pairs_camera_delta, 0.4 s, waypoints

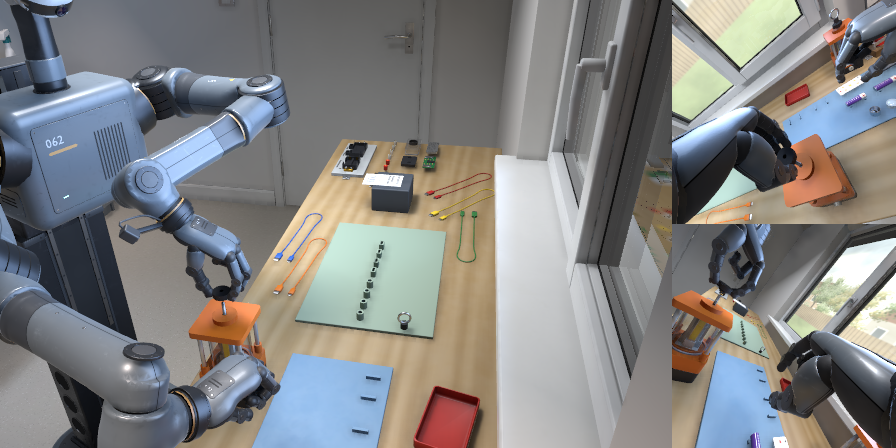R -116 252 818, 33 55 76, 54 -78 33, 18, tips 17 23 123, 26 70 125, 6 44 75, -13 40 67. L -199 113 969, 3 87 50, -100 -1 7, 24, tips 17 -27 123, 25 -68 125, 6 -67 125, -13 -42 57. Base. Camera 797, -3 -87 -49

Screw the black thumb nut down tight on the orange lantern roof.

R: position x=+0 y=+0 z=+0 grip=-1 thumb thumb_x=+0 thumb_y=+0 thumb_z=+0 index index_x=+0 index_y=+0 index_z=+0 middle middle_x=+0 middle_y=+0 middle_z=+1 ring ring_x=+0 ring_y=+0 ring_z=+0 | L: position x=-1 y=+0 z=+1 rotation rx=-0.5 ry=+0.5 rz=-0.7 grip=-15 thumb thumb_x=+0 thumb_y=-10 thumb_z=-2 index index_x=-1 index_y=+6 index_z=-1 middle middle_x=+0 middle_y=+5 middle_z=-1 ring ring_x=+0 ring_y=-1 ring_z=-1 | base forward=+0 left=+0 turn_left=+0.0
